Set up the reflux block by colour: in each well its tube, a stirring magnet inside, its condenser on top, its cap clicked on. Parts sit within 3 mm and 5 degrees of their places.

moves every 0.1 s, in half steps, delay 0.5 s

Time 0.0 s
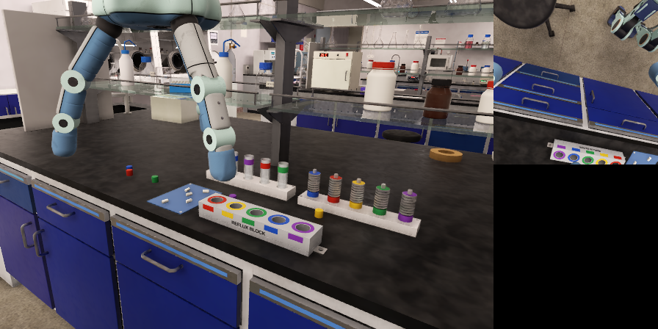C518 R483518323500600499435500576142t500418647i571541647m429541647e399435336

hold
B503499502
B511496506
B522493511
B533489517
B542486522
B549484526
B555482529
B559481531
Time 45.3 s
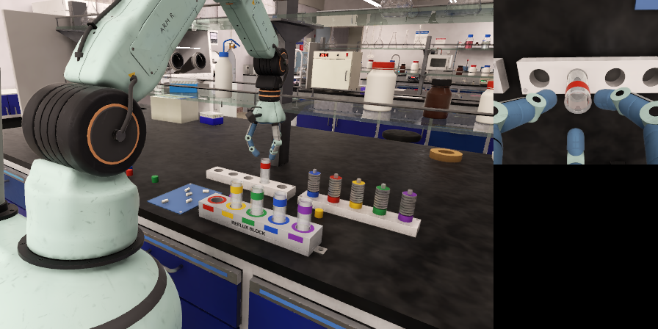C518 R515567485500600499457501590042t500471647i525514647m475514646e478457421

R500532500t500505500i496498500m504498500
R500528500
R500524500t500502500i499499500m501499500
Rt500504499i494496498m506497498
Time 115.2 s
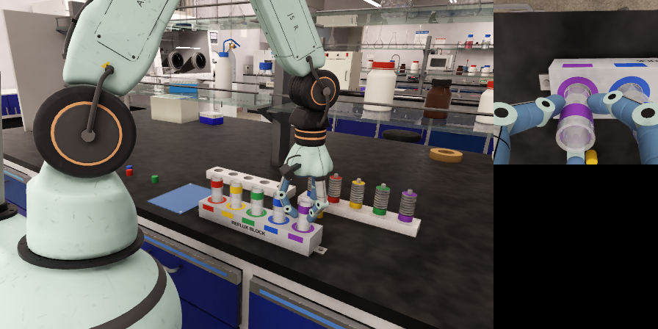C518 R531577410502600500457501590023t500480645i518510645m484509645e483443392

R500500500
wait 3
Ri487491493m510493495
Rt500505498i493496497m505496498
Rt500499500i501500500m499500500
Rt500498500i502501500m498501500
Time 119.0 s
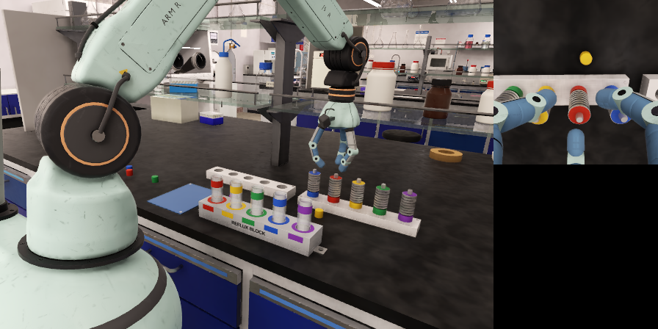C518 R555562449500600499457501590044t500471647i526515647m474515647e493455406

hold
R498508499
R497518501
R497534501499500502500
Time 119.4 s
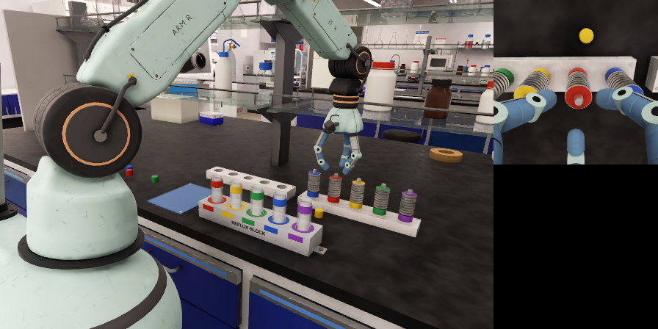C518 R559566455500600500457500590044t500471647i526515647m474515647e497461410

R500544500t500505500i496498500m504497500
R502540501
R500526500i496498500
R500514500t500503499i496498499m504498499
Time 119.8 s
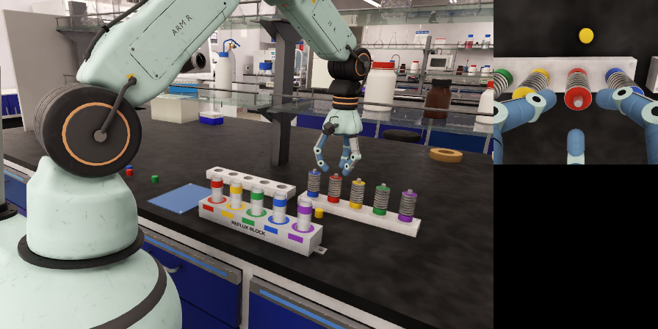C518 R559568455501600500457500590044t500471647i526515647m474515647e497461410

R500504500t500501500i498499500m501500500
Rt500499500
Rt500503500i497498500m503498500
Rt500502499i498498499m502499499
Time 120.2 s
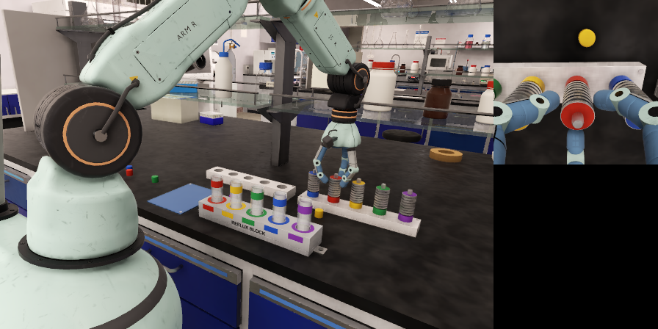C518 R559576455500600500457500590037t500475647i523514647m477513647e499464412

Rt500509496i489494495m511494495
Rt500513495i484490492m516491492
R500500500t500511496i486492494m513493494
Rt500511496i486492493m513492494
Rt500510496
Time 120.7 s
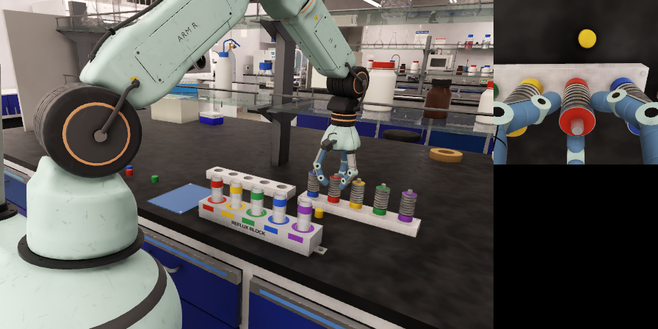C518 R558577455500600500457500590033t500476647i521513647m479512646e500465412

Ri487493494m512493495
Rt500509496i488493494
R500496500m511494495
R500484500t500508497i489494495
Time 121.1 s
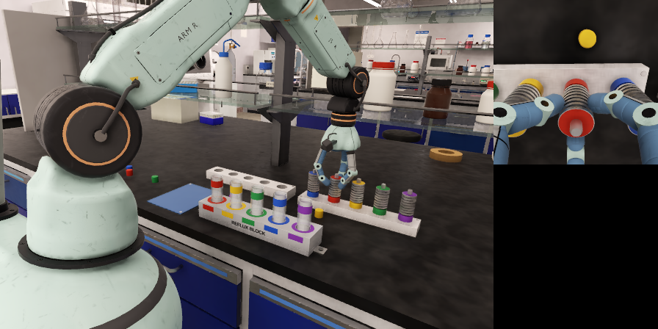C518 R558577455500600500457500590026t500479646i519511646m482510645e500465412

R500466500m510494495
R496442499
R490424498
R477412497t500510496i487493494m512493494
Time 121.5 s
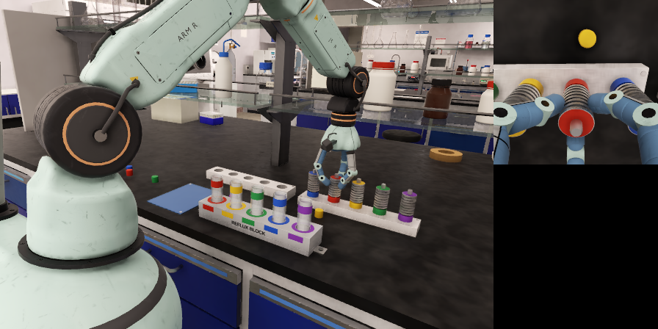C518 R558577455500600500457500590026t500479646i519511646m482510646e500465412

R460408493t500511495i486492493m514493493
R438418488m514492493
R419434487
R407452484
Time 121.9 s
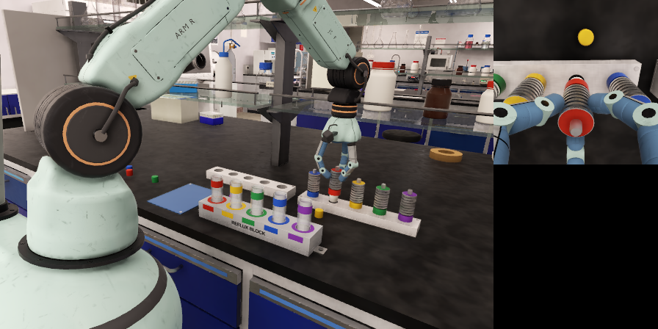C518 R558570455500600500457500590026t500479646i519511646m482510646e498462410

R401468484
R397480482
R395490482
R395498482
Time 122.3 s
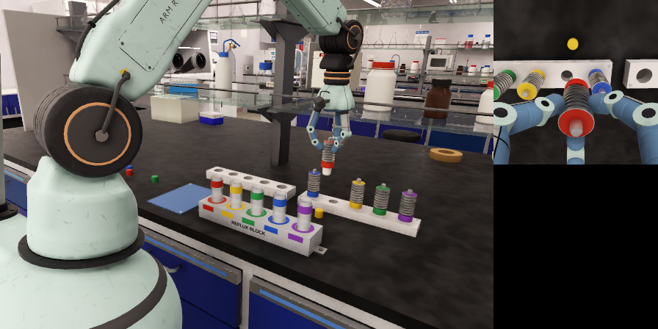C518 R550551453500600500457500590026t500480646i519511646m482510646e487451404

R393502481
R395504482
R395506482
R397510482
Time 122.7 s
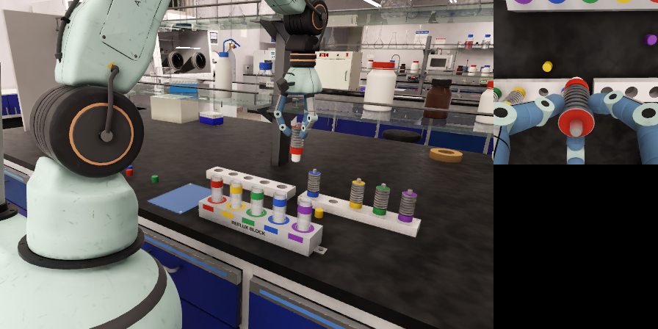C518 R528543450501600500457500590026t500480646i519511646m482510646e471440396

R405514485
R431518490
R459520494
R482514497
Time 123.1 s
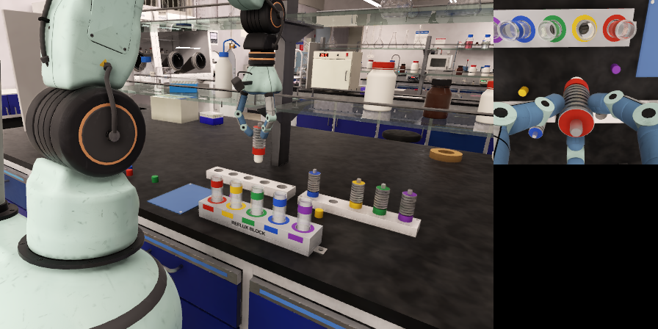C518 R505543446501600500457500590026t500480646i519511646m482510646e459435387

hold
hold
hold
R501508498503500499500
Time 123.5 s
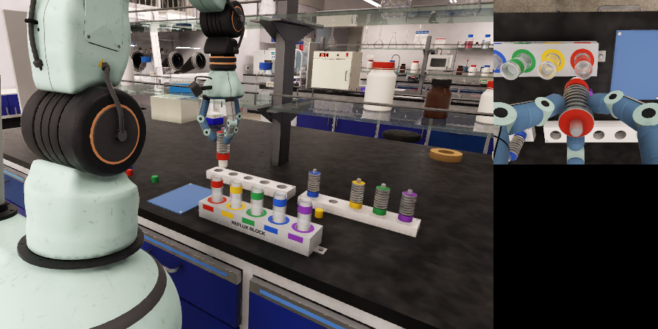C518 R485546443501600500457501590026t500480646i519511646m482510646e453433379

R501516496
R501520496
R501522498
R500522500501500498500
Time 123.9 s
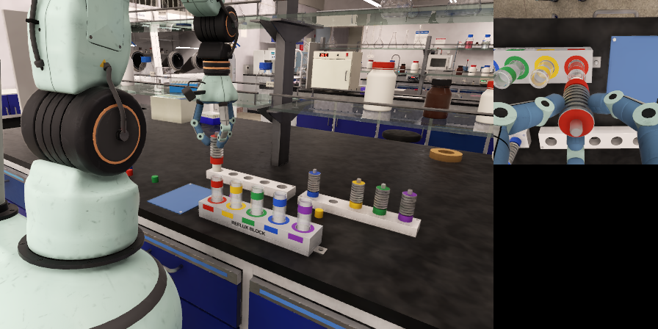C518 R483548443500600500457500590026t500480646i519511646m482510646e453433379

R500520500
R499516504
R498510506
R499504502
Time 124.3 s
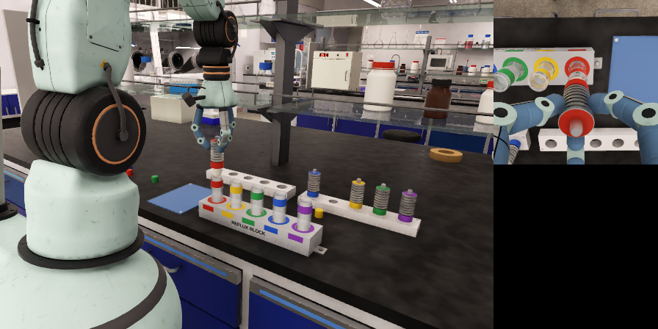C518 R483551442501600501457499590026t500480646i519511646m482510646e454433380

R501500496
hold
hold
hold
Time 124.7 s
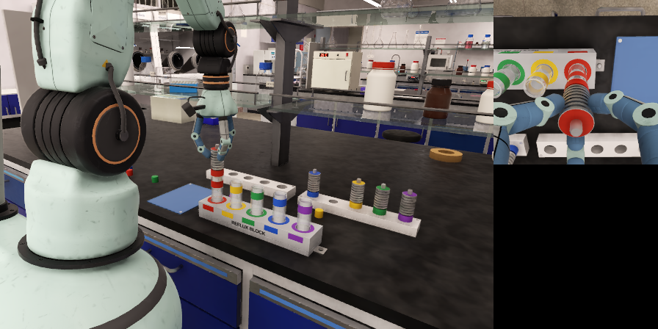C518 R483556442501600501457500590026t500480646i519511646m482510646e455433384

R500500500t500505498i493496497m507496497
Rt500499500i499500500m501500500
Rt500498500i502501500m498501500
Rt500496500i503502500m496502500
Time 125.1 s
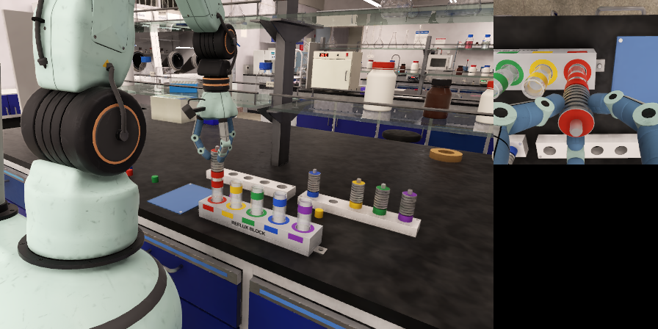C518 R483556442501600501457499590026t500480646i519511646m482510646e455434384

Ri503502500
hold
Rt500498500
Rt500498500i501501500m498501500
Ri501501500
Rt500498501m498501501
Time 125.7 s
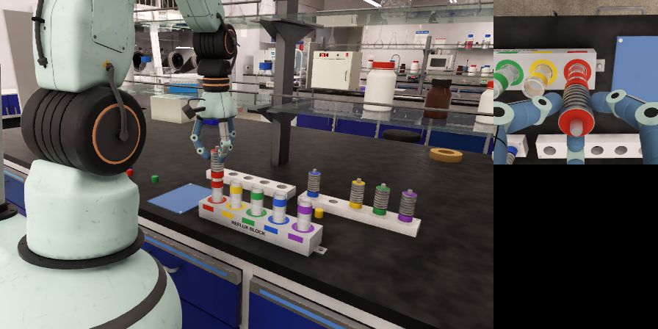C518 R483556442501600501457499590032t500476646i521512646m479512646e455434384

Ri501500501
hold
Ri501500500
R500492500t500498500i502501500m499501500
R500478500
R500464500
R503452499
R522454500
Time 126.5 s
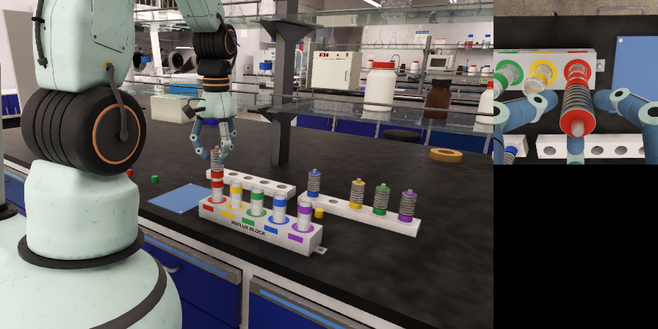C518 R483556442501600501457500590040t500472647i524514647m476514647e455434384

R551466503
R575482506
R592496507
R601508506
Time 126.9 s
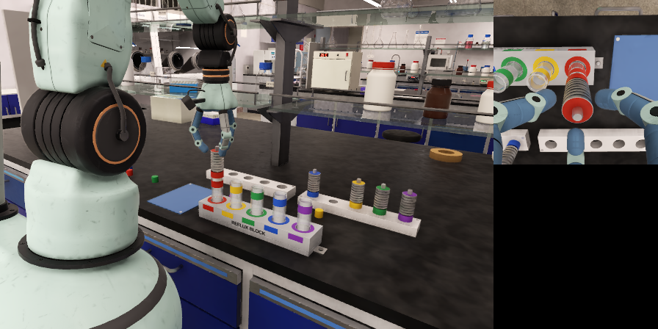C518 R483550442502600501457499590043t500470647i526515647m475515647e454433381

R601516506
R601520506
R601522506500500500500
R601526506
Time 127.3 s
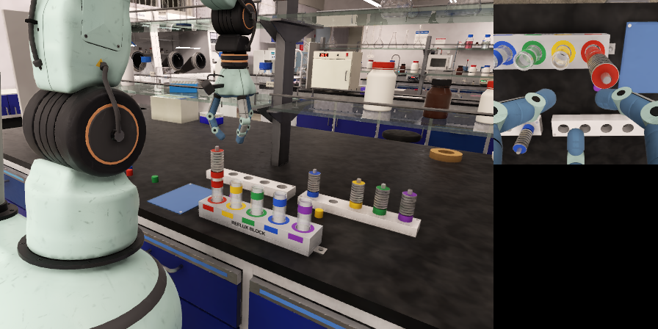C518 R496544443501600501457499590043t500470647i526515647m475515647e454433380

R598526507
R598526507499500497500
R599528505
R597530505
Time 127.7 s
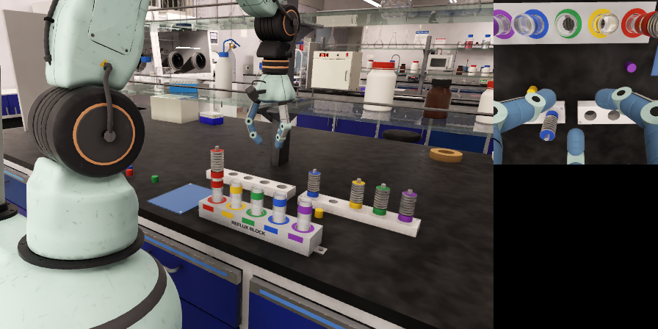C518 R515547444500600501457499590044t500470647i526515647m475515647e464436390

R598532507
R594534508
R592536507
R574534504500500500500
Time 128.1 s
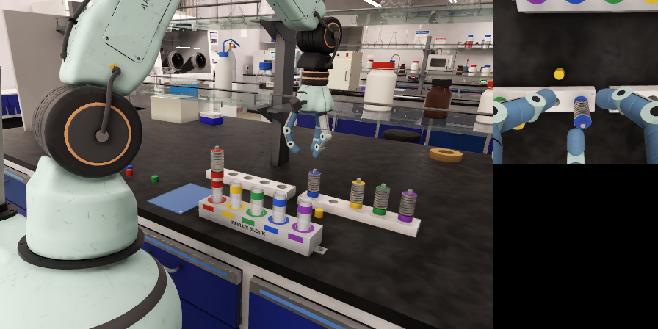C518 R540553445500600500457500590044t500470647i526515647m475515647e479444398

R549532502
R525522503
hold
hold
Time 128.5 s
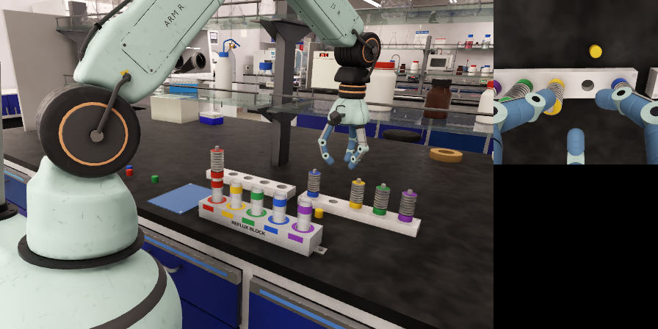C518 R561560446500600500457500590044t500470647i526515647m475515647e494455404

R500500500
hold
R500504500
R497512501
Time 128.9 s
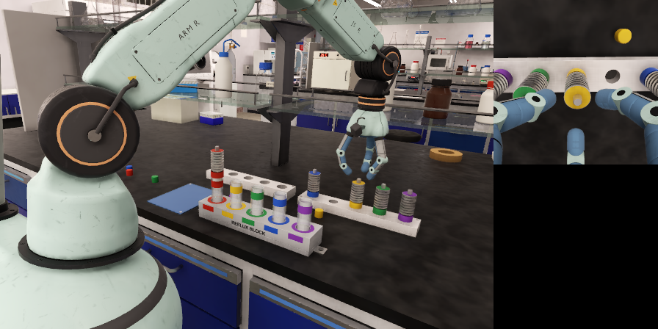C518 R571566446499600500457500590044t500470647i526515647m475515647e503464407

R497526501
R500542500
R500544500t500503499i497498499m503498499
R500534500t500510496i488493495m512493495
R500520500t500504499i495497499m505497499
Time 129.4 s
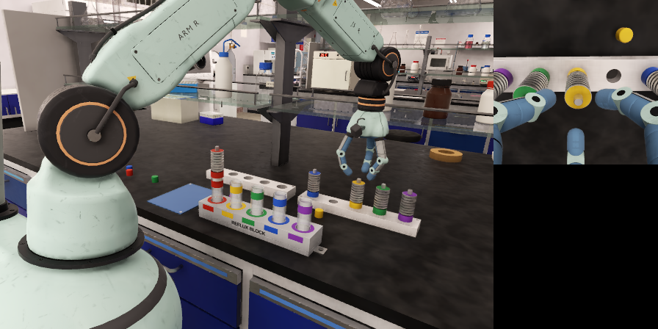C518 R571567446500600500457500590044t500470647i526515647m475515647e504464407

Rt500510497i487493495m513493495
R500502500t500509497i489494495m511494495
Rt500508497
Rt500510496i487492493m513492493
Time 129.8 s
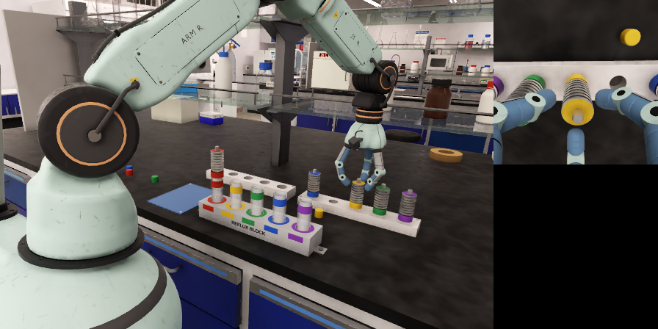C518 R571574446499600500457500590043t500470647i525515647m475514647e506467408

hold
hold
R500484500t500511495m513492493
R500468500
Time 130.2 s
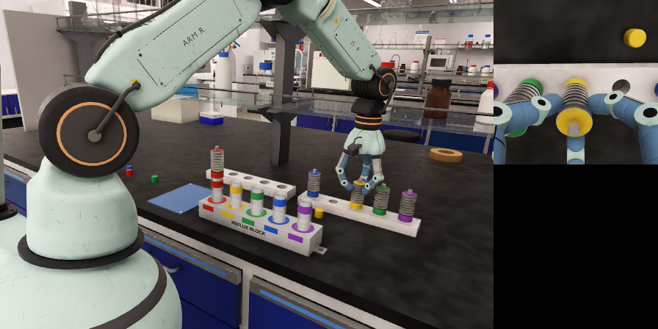C518 R571577446500600500457500590027t500477645i518511644m482510644e506469409

R496446499t500512495i486492493m515492492
R488430497t500513494i484491491m516491491
R470420494t500515493i482489489m519489489
R447420492t500517492i480488488m521488487
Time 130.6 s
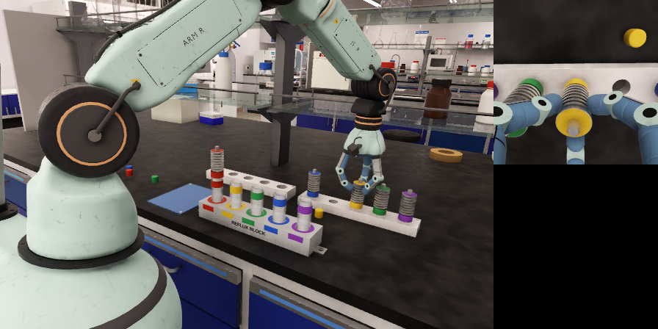C518 R571577446500600500457500590026t500478645i518510644m483510644e506469409

R427432488
R413446485
R407464484
R403472483
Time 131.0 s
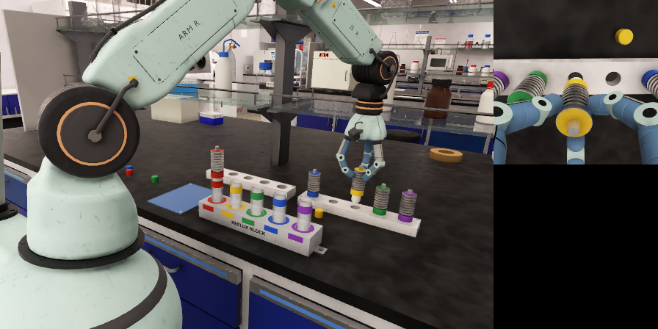C518 R570566446500600500457500590026t500478645i517510644m483510644e503463406

R401480484
R399486483
R401490484
R399492483
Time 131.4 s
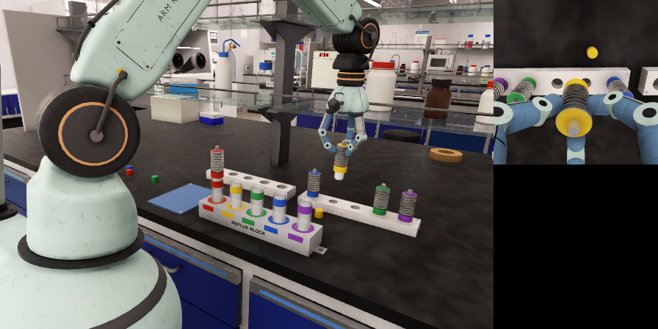C518 R555551444500600501457500590025t500478645i517510644m483510644e489450401

R399494483
R399496483
R401500484
R407506484
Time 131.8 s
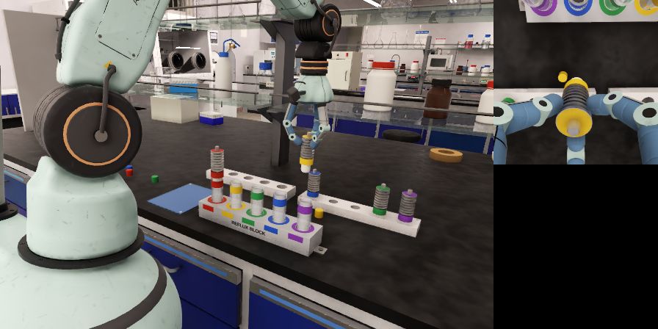C518 R533547440501600501457500590025t500478645i517510644m483510644e473440394

R434512488
R462516493
R484510498
R496502500
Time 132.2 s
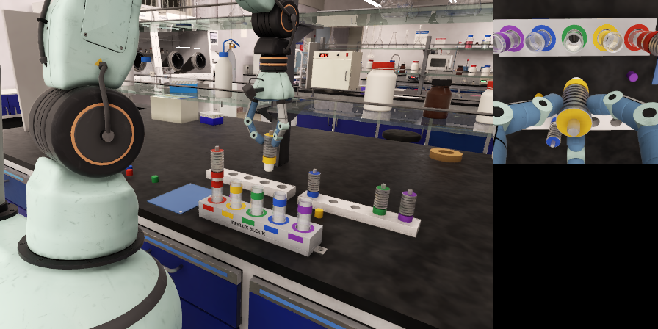C518 R511545437501600500457500590025t500478645i517510644m483510644e459434385

hold
hold
R500508500497500497500
R500516500496500494500
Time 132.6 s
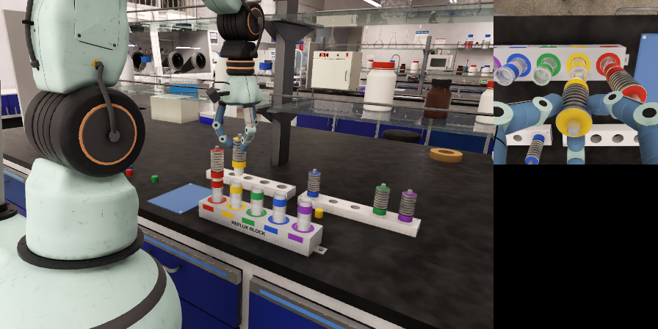C518 R496548434500600500457500590025t500478645i517510644m483510644e453432379

R500520500
R498522499
R500522500i480489488m520487487
R500522500
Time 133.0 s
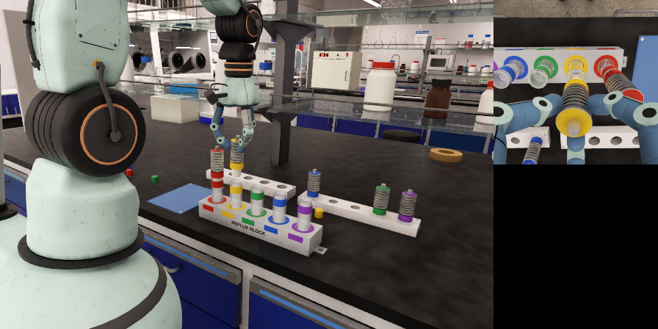C518 R495548435500600500457500590025t500478645i517510644m483510644e453432379

R500518500
R500510500
R500504500
hold
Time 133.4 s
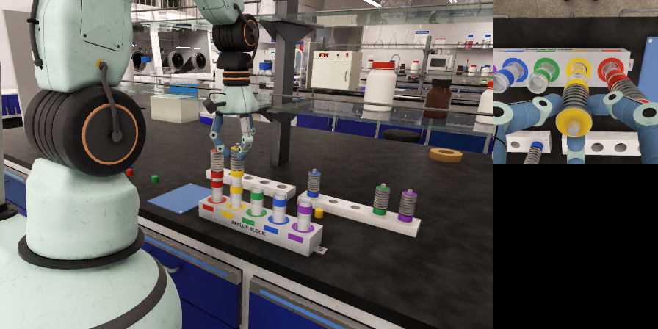C518 R495553434503600499457502590025t500478645i517510644m483510644e455433381

R500500500498502499500
hold
hold
hold
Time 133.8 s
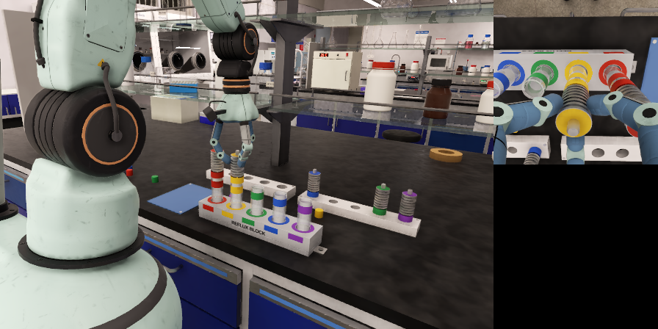C518 R495557434502600499457502590025t500478645i517510644m483510644e457434384

Rt500510495i489493494m512493494
Rt500501500i499499500m501499500
Rt500498500i502501500m498501500
hold
